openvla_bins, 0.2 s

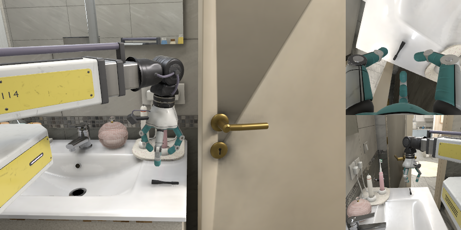R -39 114 763, -9 95 30, 6 -30 95, 60, tips 0 -46 146, 29 17 135, -30 17 137. Camera 432, -3 -95 -30

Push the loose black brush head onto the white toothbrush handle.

128 138 131 128 128 128 83 128 134 122 128 128 128 130 127 128
